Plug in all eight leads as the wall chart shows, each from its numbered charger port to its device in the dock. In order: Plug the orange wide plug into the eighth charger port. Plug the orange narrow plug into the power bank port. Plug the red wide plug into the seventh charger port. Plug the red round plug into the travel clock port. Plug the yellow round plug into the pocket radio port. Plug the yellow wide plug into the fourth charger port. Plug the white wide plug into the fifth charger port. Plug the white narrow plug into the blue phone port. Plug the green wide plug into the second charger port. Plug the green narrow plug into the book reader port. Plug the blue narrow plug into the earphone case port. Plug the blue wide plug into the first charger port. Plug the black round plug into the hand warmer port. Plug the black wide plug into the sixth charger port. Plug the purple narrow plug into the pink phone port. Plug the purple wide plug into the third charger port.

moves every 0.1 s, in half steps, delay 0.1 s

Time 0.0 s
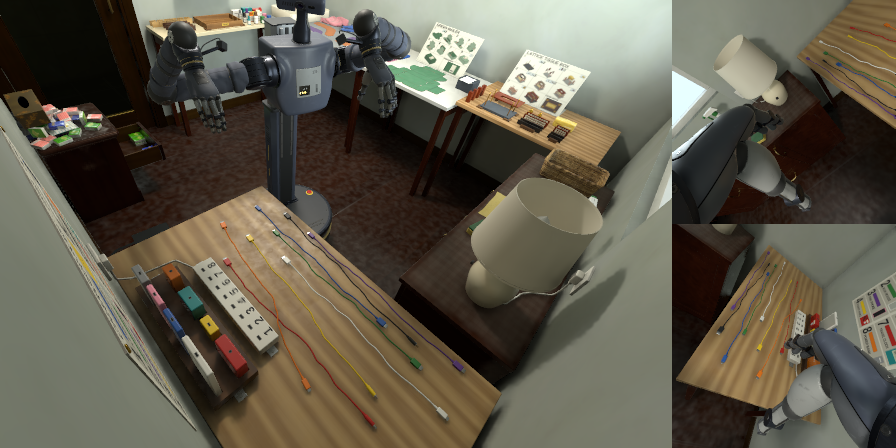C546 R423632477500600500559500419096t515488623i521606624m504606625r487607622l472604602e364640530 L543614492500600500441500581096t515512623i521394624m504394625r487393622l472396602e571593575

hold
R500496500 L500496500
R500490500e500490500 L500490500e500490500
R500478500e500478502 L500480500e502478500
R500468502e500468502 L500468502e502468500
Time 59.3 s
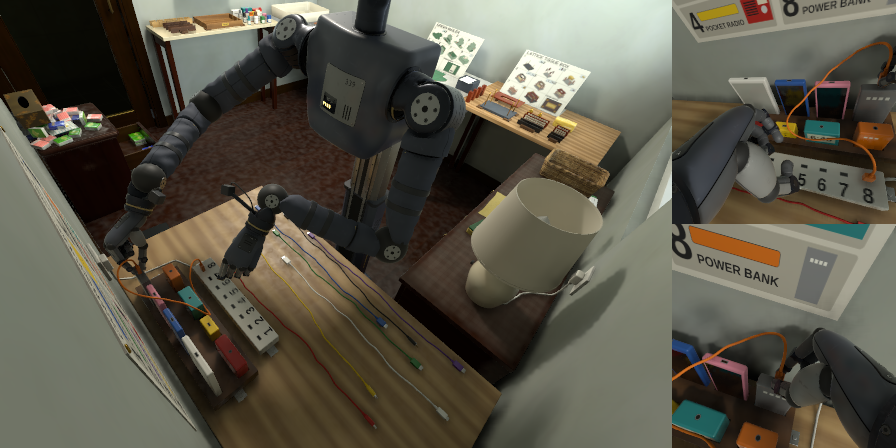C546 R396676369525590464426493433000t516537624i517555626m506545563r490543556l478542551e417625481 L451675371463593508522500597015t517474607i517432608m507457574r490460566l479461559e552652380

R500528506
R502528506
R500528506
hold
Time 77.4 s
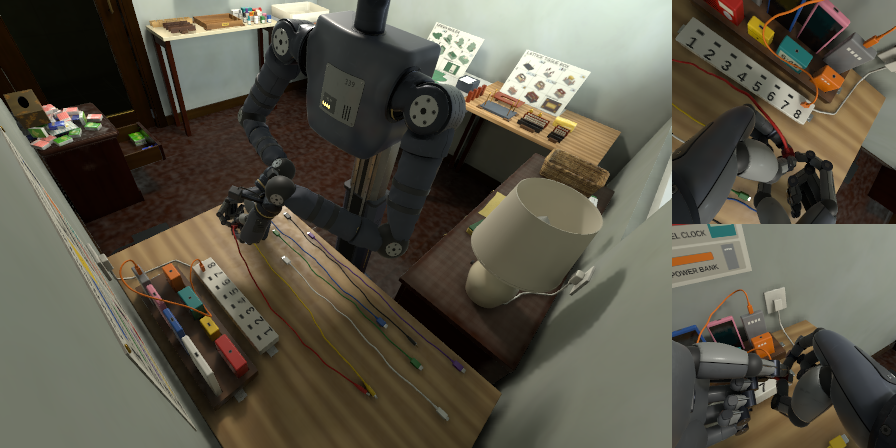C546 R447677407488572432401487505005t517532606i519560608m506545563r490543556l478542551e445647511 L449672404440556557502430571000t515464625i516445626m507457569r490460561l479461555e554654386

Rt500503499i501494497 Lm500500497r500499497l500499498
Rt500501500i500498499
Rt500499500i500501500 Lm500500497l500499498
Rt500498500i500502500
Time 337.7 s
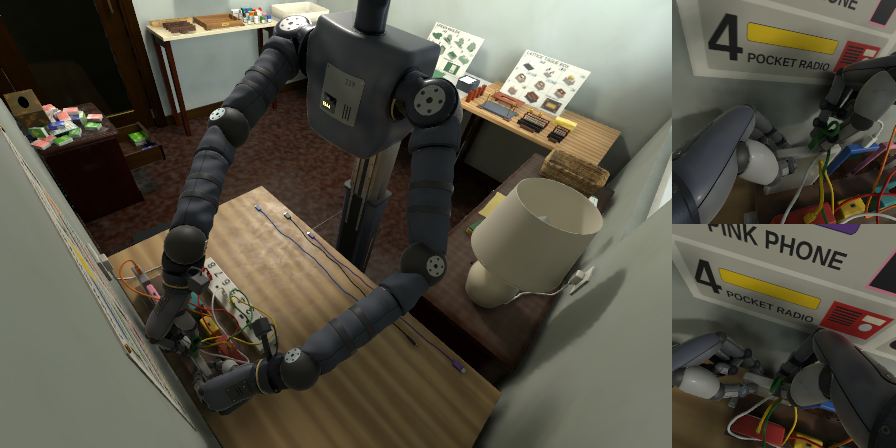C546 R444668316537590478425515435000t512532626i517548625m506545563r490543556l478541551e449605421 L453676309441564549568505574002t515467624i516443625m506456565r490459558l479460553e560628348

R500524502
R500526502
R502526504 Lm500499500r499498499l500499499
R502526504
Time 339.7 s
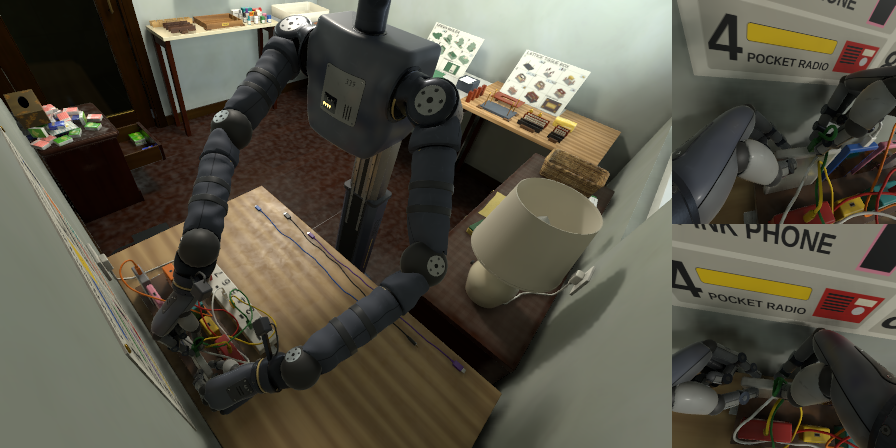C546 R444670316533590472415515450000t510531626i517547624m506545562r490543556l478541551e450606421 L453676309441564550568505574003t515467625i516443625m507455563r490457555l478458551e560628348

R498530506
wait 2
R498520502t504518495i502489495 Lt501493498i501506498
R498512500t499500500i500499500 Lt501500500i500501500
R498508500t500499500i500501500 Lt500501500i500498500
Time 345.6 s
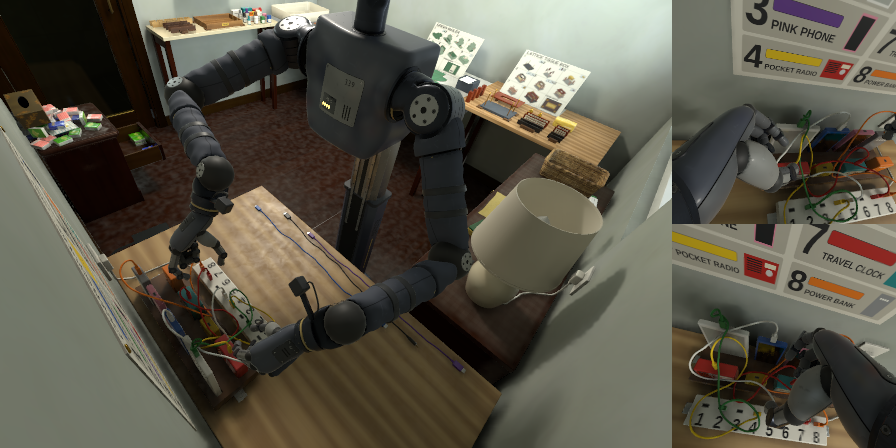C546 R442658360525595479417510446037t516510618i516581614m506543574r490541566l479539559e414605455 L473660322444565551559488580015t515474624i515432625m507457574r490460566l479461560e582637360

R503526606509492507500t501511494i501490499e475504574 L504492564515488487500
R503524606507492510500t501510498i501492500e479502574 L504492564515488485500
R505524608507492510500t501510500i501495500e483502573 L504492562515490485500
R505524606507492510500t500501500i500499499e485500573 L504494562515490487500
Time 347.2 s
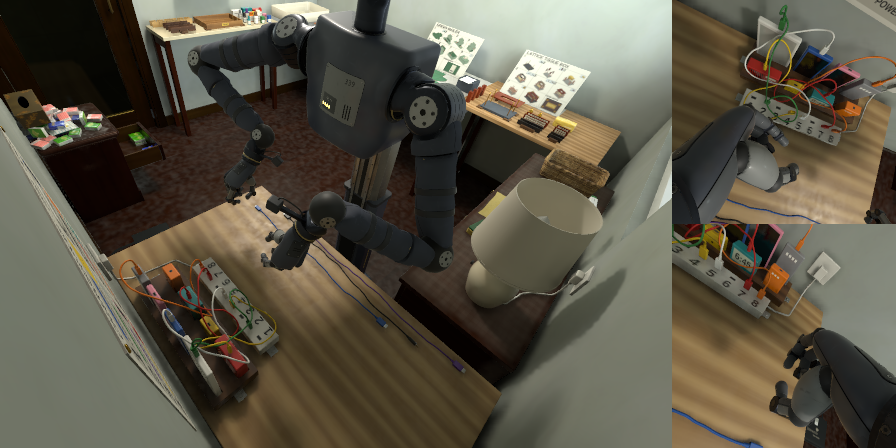C546 R446686447503600498427501432009t518530606i518564608m506543575r490540566l478539560e410606518 L476654375449561561516437576015t515474624i515432625m507457574r490460566l479461560e576647372

R515564583502498504500e520508537 L502496530507494491500
R515560579502498504500e518508529 L501498520506496496500
R512548563502498502500 L501500510
R509534546
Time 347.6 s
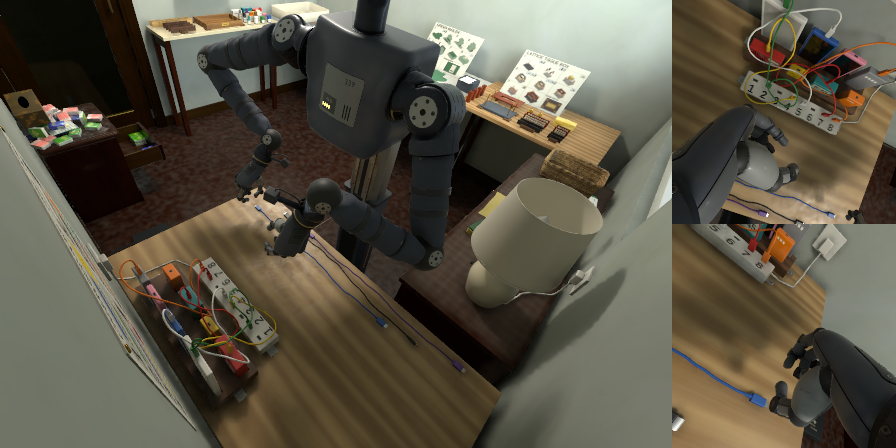C546 R448700465501600499428500431009t518529606i518564608m506543575r490540566l478539560e414608526 L476653382450560562509432573015t515474624i515432625m507457574r490460566l479461560e573648374

R503518522
R500506506
hold
hold
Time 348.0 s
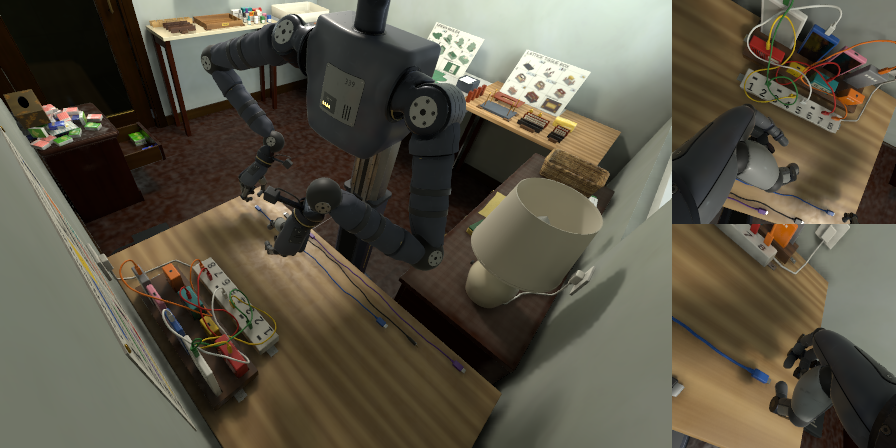C546 R449705471500600500428500430009t518529606i518564608m506543575r490540566l478539560e416609528 L476653382450560562509432573015t515474624i515432625m507457574r490460566l479461560e572648374

hold
hold
L502498502
R498500498
L500498502
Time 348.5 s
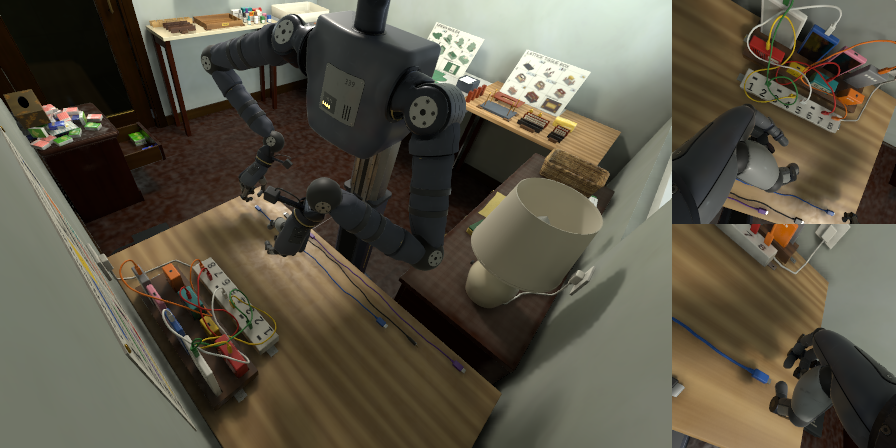C546 R449705471501600500428500430009t518529606i518564608m506543575r490540566l478539560e416609528 L477653382450560562509432573015t515474624i515432625m507457574r490460566l479461560e573648374

hold
hold
hold
R508522495500500502500
R513542491
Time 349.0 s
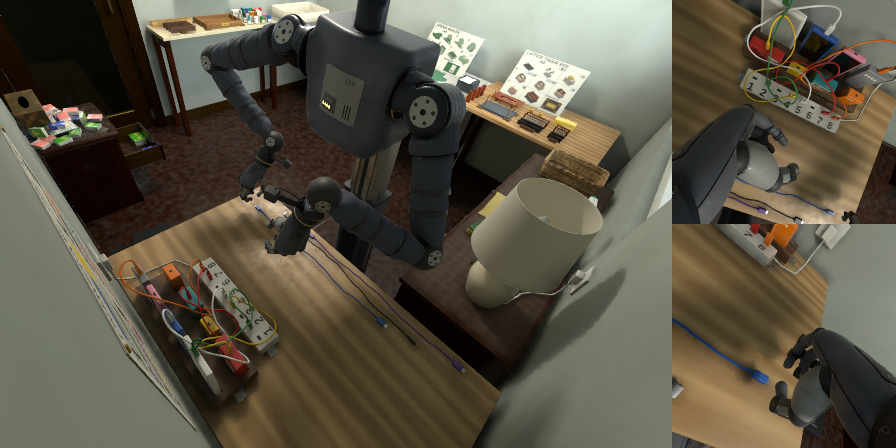C546 R449705470500600500428500430009t518529606i518564608m506543575r490540566l478539560e416609528 L477653383450560562509432573015t515474624i515432625m507457574r490460566l479461560e572648374

R511544491
R506534496
R504528498e503520482
R502522500
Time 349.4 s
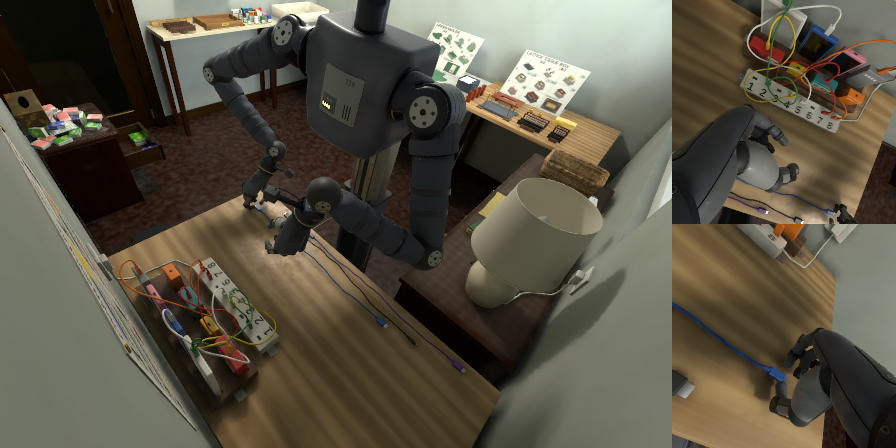C546 R451714469500600500428500430009t518529606i518564608m506543575r490540566l478539560e417616523 L476653383450560562509432573015t515474624i515432625m507457574r490460566l479461560e572648374

R500512500
hold
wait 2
Rt500505500i500495500
hold
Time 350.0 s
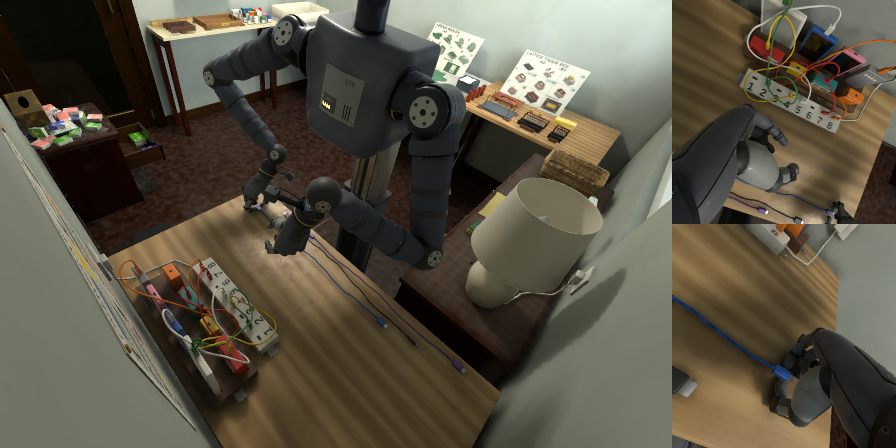C546 R451716469500600500428500430009t518529606i518564608m506543575r490540566l478539560e418618522 L477653383450560562509432573015t515474624i515432625m507457574r490460566l479461560e572649374

Ri500495500
Rt500502500i501495500
Rt500497500i500499500
Rt500500499i500498499m500500499r500500499l501500499
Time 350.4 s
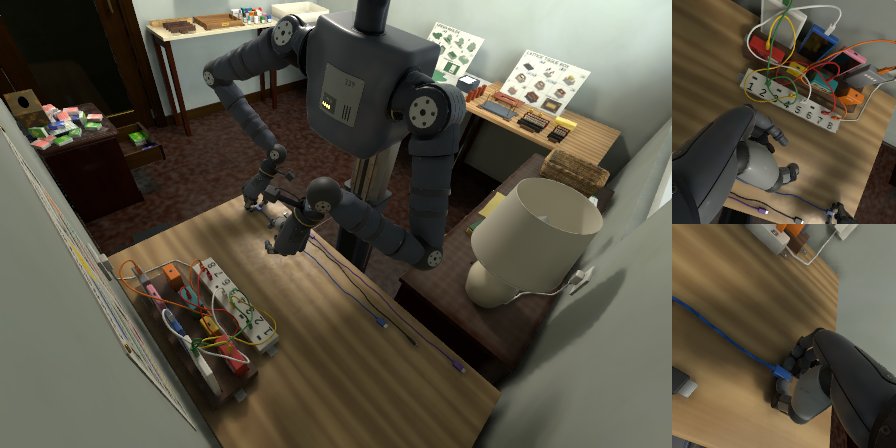C546 R451716469500600500428500430002t518534607i518559608m506543575r490540566l478539560e418618522 L476653383450560562509432573015t515474624i515432625m507457574r490460566l479461560e572649374

Rt501503497i501497497m500500497r500500497l501500497
R500502500t501505497i501495497
Rt500504498m500500497r500500497l501500497
Rt500505498i501494498m500500497r500500497l501500497
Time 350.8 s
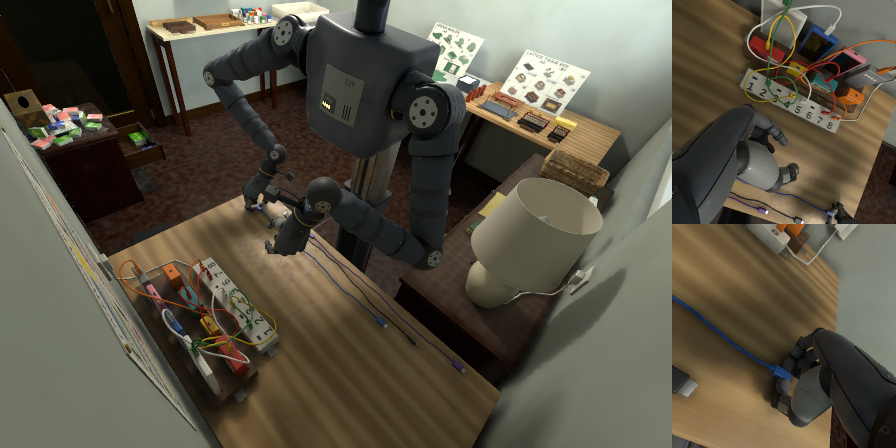C546 R451716469500600500428500430002t518534605i519558607m506543572r490540564l479539557e418618521 L477653383450560562509432573015t515474624i515432625m507457574r490460566l479461560e572649374

Rm500500497r500500497
R500500500t500505498m500500497r500500497l500500498
R500490498m500500497r500500497l500500498
R502470494
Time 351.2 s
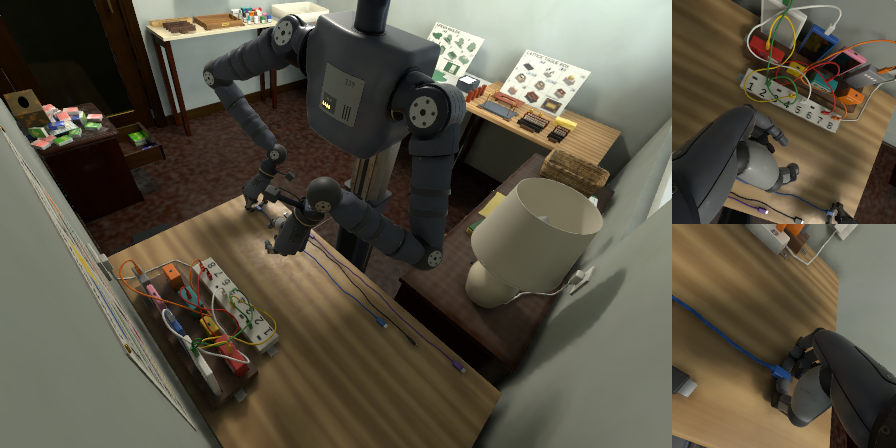C546 R451716469500600500428500430002t518534606i519558607m506543568r490540560l479539554e418618522 L477653383450560562509432573015t515474624i515432625m507457574r490460566l479461560e572649374

R501446486494504500500m500500497r500501498l500501498
R501428478486512499500 L502500500
R502418466482518497500e493476512
R503416454480520495500m500501498r499501499l500501499e492484503
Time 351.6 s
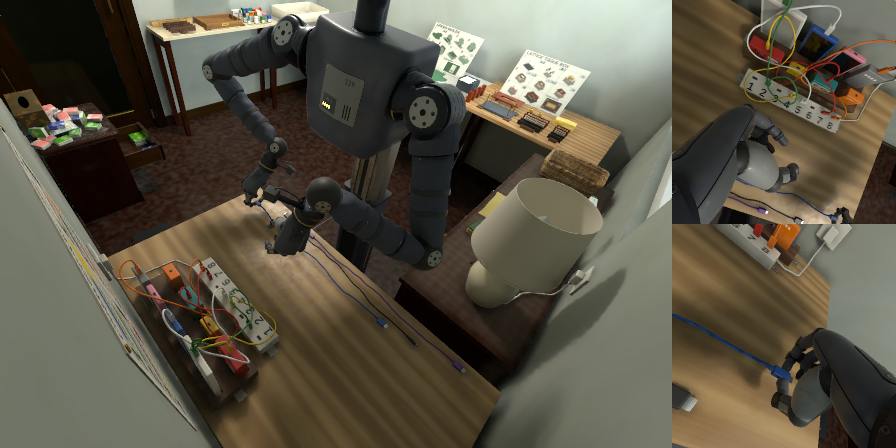C546 R452706466500600495426497433002t518534606i519558608m506544565r491541558l479540552e417614525 L477653383450560562509432573015t515474624i515432625m507457574r490460566l479461560e572649374

R504426440478522495500e495502490
R505444428476524496500e500524474
R509460417474524494500r500501499l500501500e505542456
R508470411474524494500e506550443
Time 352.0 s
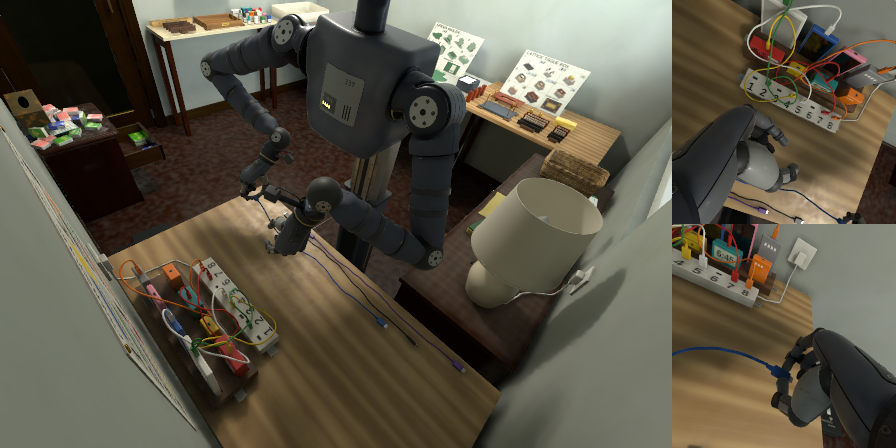C546 R453690453502598479416490447002t518534606i519558608m506544563r490541557l478541551e416614523 L477653383450560562509432573015t515474624i515432625m507457574r490460566l479461560e573648374

R508476407474524496500e512556437 L496500502
R508476405474526496500e518556433 L493502509
R510476405474526494500e522554430 L487506513
R510476405474524496500e526552430 L485508517
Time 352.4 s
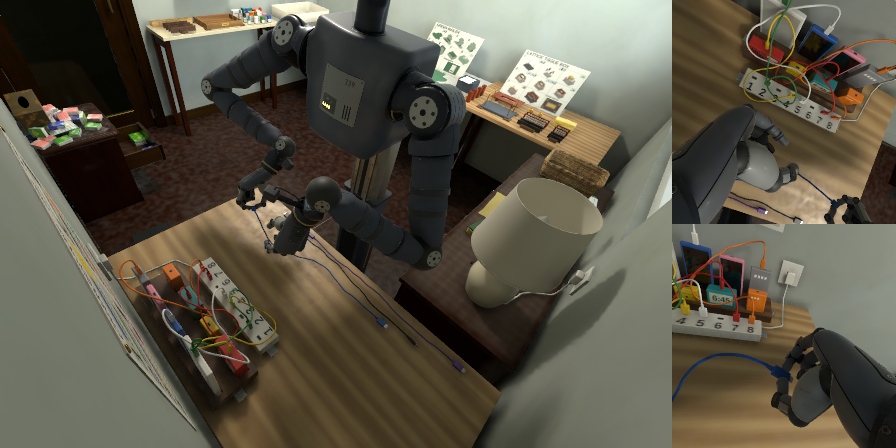C546 R455684433500592460407486466002t518534606i519558608m506544563r490542556l478542551e418625510 L476653383450560562509432573015t515474624i515432625m507457574r490460566l479461560e572649374

R510476407474524496500e532550430 L483506519
R510476407474526496500e535546428 L483506519
R510478407474524494500e537540427 L483506517
R510478409476522494500e548544439 L487506515
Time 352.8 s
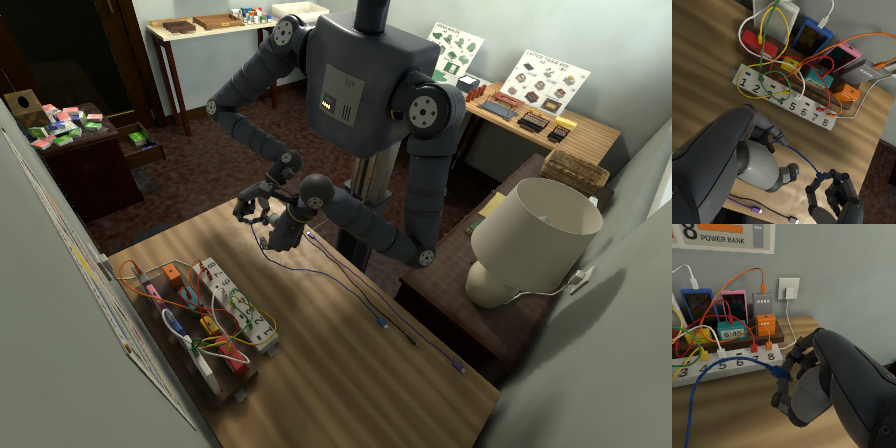C546 R457679412495583444402485487002t518534606i519558608m506544563r490542556l478542551e425635495 L472655387450560562509432573015t515474624i515432625m507457574r490460566l479461560e568650376

R507480423480520495500e558546462 L489506513
R506484445484516497500e555540480 L491504511
R504490470490510499500e538524492 L495502508
R501496488e518512499
